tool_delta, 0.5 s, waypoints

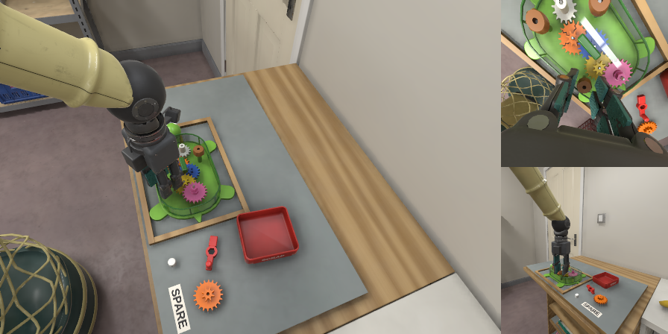R -147 512 327, 0 100 1, 77 0 -64, 32. Camera 594, 5 81 58, 100 -6 0

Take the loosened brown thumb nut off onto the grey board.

R501499501500500499468
